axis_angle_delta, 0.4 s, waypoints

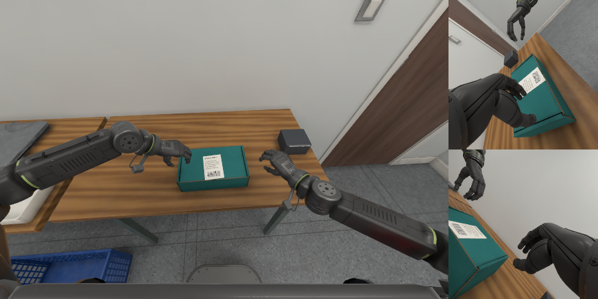R 457 -141 169, 56 36 -74, 62 40 67, 19, tips 12 23 104, 18 55 105, 3 55 105, -10 55 102, -23 57 92. L 464 161 163, 12 0 -99, -30 95 -4, 40, tips 13 -13 105, 17 -66 105, 3 -65 105, -11 -67 102, -23 -68 92. Base. Head 0 50. Camera 130 0 638, 64 0 -77, 0 -100 0

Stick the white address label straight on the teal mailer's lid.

right position: 0.0 0.0 0.0; gripper: 1.9; thumb: 0.0 0.0 0.0; index: 0.0 0.0 0.0; ring: 0.0 0.0 0.0
left position: 0.2 4.3 2.0; rotation: 0.00 -0.48 0.88 6.5; gripper: 4.0; thumb: 0.0 0.1 0.0; index: 0.0 0.0 0.0; middle: 0.0 0.0 0.0; ring: 0.0 0.0 0.0; little: 0.0 0.0 0.0
base: 0.0 0.0 0.0
